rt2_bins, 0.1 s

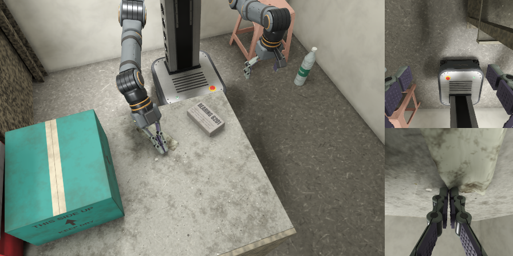R 766 -335 801, 59 19 -78, -31 95 -1, 1. L 596 96 829, 0 0 -100, 0 -100 0, 106. Camera 1212 -388 1590, -52 18 -84, 32 95 1

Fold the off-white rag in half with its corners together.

0 127 128 129 129 129 128 255 128 128 128 128 128 128 0
